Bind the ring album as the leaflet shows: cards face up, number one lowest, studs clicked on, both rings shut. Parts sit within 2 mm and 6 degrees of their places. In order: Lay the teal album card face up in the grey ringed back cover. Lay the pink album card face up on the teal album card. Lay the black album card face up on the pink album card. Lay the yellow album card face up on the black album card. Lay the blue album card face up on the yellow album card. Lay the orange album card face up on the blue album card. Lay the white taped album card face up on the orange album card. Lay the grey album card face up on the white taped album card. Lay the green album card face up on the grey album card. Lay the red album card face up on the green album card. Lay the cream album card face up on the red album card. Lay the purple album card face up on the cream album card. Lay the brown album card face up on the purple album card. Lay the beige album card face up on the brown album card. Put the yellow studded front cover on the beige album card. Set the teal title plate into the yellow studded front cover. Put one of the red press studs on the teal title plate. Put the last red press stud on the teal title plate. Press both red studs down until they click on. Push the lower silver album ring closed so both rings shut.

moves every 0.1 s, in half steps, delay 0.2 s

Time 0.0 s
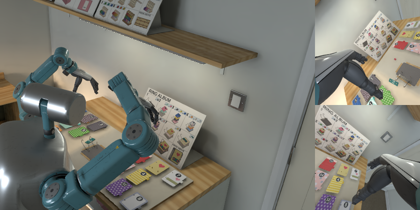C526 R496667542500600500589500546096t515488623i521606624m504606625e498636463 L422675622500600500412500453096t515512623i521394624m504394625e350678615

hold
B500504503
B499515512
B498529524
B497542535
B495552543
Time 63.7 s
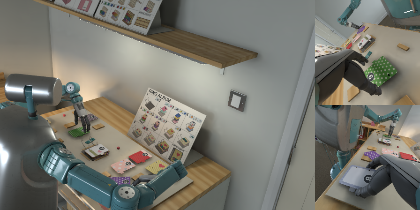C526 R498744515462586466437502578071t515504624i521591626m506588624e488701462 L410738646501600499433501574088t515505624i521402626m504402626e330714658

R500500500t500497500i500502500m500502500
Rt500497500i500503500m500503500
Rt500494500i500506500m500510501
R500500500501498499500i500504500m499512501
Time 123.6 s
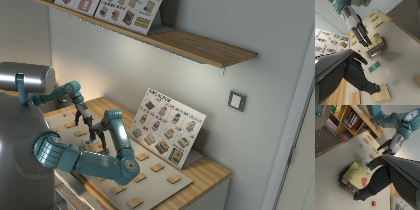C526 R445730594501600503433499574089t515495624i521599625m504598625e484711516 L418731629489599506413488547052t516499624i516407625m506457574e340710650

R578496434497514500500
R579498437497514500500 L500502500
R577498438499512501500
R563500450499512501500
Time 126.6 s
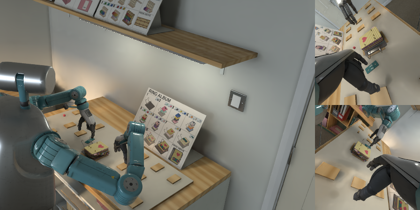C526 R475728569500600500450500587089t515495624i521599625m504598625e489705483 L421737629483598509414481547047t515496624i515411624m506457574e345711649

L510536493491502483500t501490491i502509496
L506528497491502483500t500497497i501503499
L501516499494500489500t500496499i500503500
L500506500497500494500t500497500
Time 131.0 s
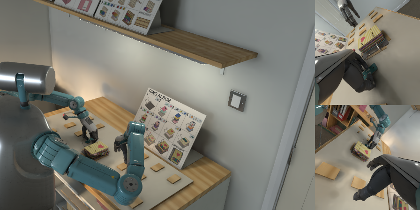C526 R475728569500600500450500587089t515495624i521599625m504598625e489705483 L427749626500600500413500550010t517472606i518437608m506457574e338695656

L500482500i501505498m500500497
L500478500t499497498m500500497
L500472500
L500464500m500500497
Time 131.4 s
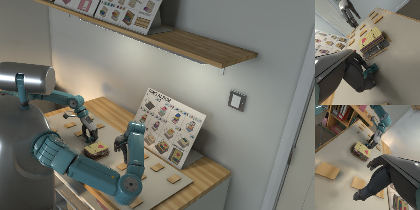C526 R475728569500600500450500587089t515495624i521599625m504598625e489705483 L427747626500600500413500550009t518471607i518437608m506457570e337694656

L500456500e501474504
L500454500
L501464499500508500500m500499498
L503482494499524501500
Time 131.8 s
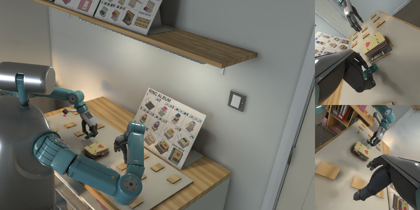C526 R475728569500600500450500587089t515495624i521599625m504598625e489705483 L427739626500600500413500550009t518471607i518437608m506456567e337691656

L504494487499536501500
L507496482500540500500
L505496477500538500500
L507498473500538500500
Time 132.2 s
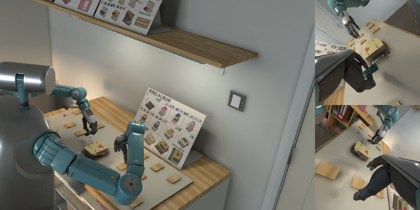C526 R475728569500600500450500587089t515495624i521599625m504598625e489705483 L427735624500600500424500565009t518471607i518437608m506455565e340689656

L510496470500538500500
L510496470500538500500
L510498470500538500500
L510500470500540500500e545498488
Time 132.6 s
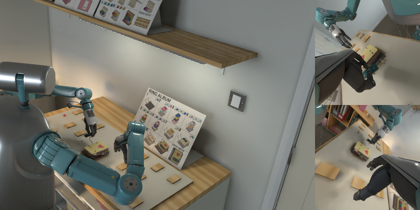C526 R475728569501600500450500587089t515495624i521599625m504598625e489705483 L429734618500600500445500583009t518471607i518437608m506455565e348690655

L510500470501540501500
L508498472501538501500
L507500470500538500500
L508500469500538500500
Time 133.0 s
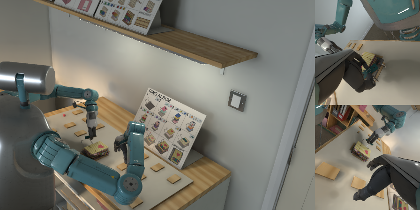C526 R475728569501600500450500587089t515495624i521599625m504598625e488705483 L431734612500600500471500596009t518471607i518437608m506455565e357690653

L508500469500538500500
L510500470500538500500
L510500470500538500500
L510502470500538500500
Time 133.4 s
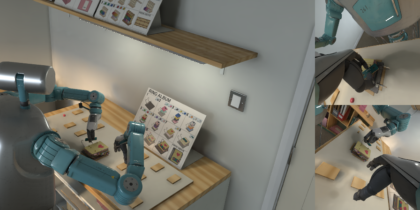C526 R475728569501600500450500587089t515495624i521599625m504598625e488705483 L433734606500600500498500600009t518471607i518437608m506455565e367691649

L510502470500540500500e546492473
L508502469501540501500
L510502470501538501500
L510506470500538500500
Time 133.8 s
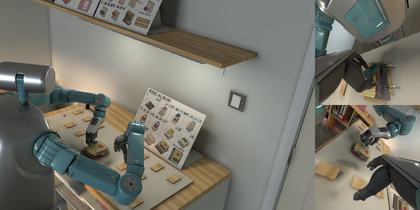C526 R475728569501600500450500587089t515495624i521599625m504598625e489705483 L434734599500600500526500596009t518471607i518437608m506455565e377691643

L507508473500538500500
L505506477500538500500
L505504483500538500500
L504504487500538500500e529488470
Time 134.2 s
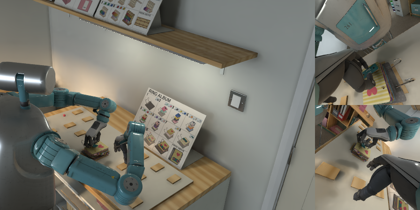C526 R475728569501600500450500587089t515495624i521599625m504598625e489705483 L436735593500600500552500585009t518471607i518437608m506455565e386691636

L501502493500530500500e522482480
L500500497501516499500
hold
L500500500500500500500
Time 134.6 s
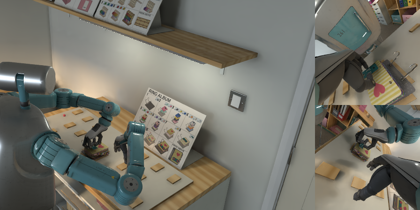C526 R475728569500600500450500587089t515495624i521599625m504598625e489705483 L437736591500600500571500571009t518471607i518437608m506455565e392689630

hold
hold
L503502497506498514500
L507504496512498525500e538480453
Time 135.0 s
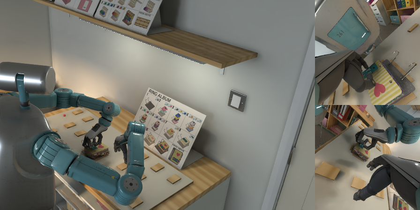C526 R475728569500600500450500587089t515495624i521599625m504598625e489705483 L437736591500600500571500570009t518471607i518437608m506455565e392688630

L507504496510500521500e532478459
hold
L499504501
L499506501
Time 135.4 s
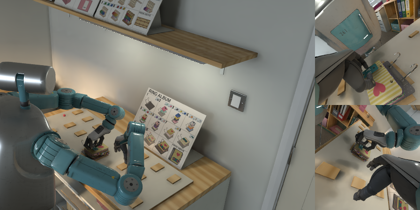C526 R475728569500600500450500587089t515495624i521599625m504598625e489705483 L437737591487599506570505571009t518471607i518437608m506455565e397686623

L500508500
L500508500
L500510500
L500508500
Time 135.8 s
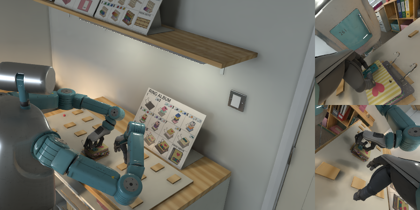C526 R475728569500600500450500587089t515495624i521599625m504598625e489705483 L437738591487599506571505571009t518471607i518437608m506455565e397686623

L500506500
hold
hold
hold
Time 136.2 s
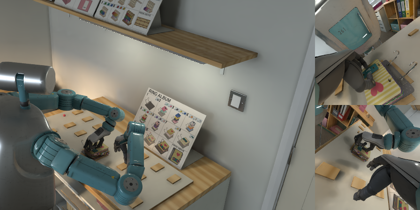C526 R475728569500600500450500587089t515495624i521599625m504598625e489705483 L437739591487599506571505571009t518471607i518437608m506455565e397687623

hold
Rt500499500i500502500m501501500
Rt500496500i501504500m501504500
Rt500494499i502506499m502506500
Rt500495499i502505499m502507500
Rt500497499
hold
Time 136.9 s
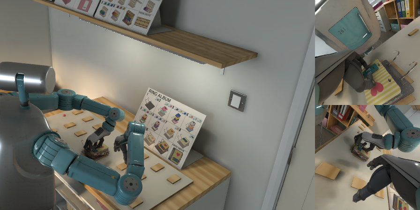C526 R475728569500600500450500587096t515491624i522603625m505602626e489705483 L437739591487599506571505571009t518471607i518437608m506455565e397687623

hold
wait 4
Rt500508502i500493502m500497500 Lt499499499i500504498
Rt500513502i500487502m500491500 Lt500499500i500501500
Rt500516501i500485501m500488500 Lt500501500i500499500
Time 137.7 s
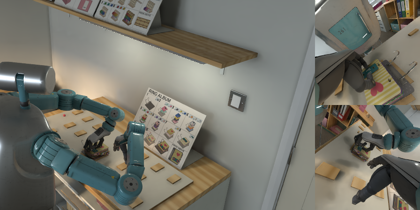C526 R475728569500600500450500587096t515488623i524606624m507606626e489705483 L437739591487599506571505571009t518471607i518437608m506455565e397687623

Rt500512500i500489500m500489500 Lt500502500i500498500
Rt500509500i500490500m500488500 Lt500503500i500498500
Rt500511500i500489500m500488500 Lt499504500i499495499m500501503
Rt500513500i500489500m500488500 Lm500501506
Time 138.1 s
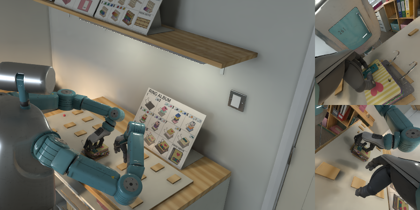C526 R475728569500600500450500587071t515505625i523589626m506594625e489705483 L437739591487599506571505571011t518472607i518436608m506455565e397687623

Rt500511500i500490500m500488500 Lm500500506
Rt500509500i500488500m500488500 Lm500500506
Rt500509500i500488500m500487500
Rt500509500i500494500m500493500
